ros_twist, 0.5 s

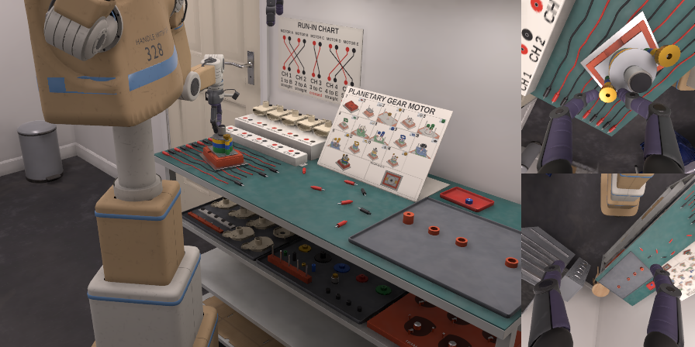R 385 -140 638, 0 0 -100, 0 100 0, 126, tips 0 -74 146, 0 74 147. L 75 640 117, 0 1 -100, -1 -100 -1, 26, tips 0 21 145, 0 -22 146. Base. Camera 529 -1328 809, -14 91 -40, 99 14 -1

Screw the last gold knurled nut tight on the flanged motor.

right_twist: {linear: {x: 0.000, y: 0.000, z: 0.000}, angular: {x: 0.00, y: 0.00, z: 0.00}}
right_gripper: {position: 0.126}
right_thumb: {thumb_x: 0.000, thumb_y: 0.000, thumb_z: 0.000}
right_index: {index_x: 0.000, index_y: 0.000, index_z: 0.000}
left_twist: {linear: {x: -0.001, y: 0.000, z: 0.000}, angular: {x: -0.01, y: 0.01, z: 0.02}}
left_gripper: {position: 0.031}
left_thumb: {thumb_x: 0.000, thumb_y: 0.004, thumb_z: 0.002}
left_index: {index_x: 0.000, index_y: -0.003, index_z: 0.002}
cmd_vel: {linear: {x: 0.000, y: 0.000}, angular: {z: 0.000}}
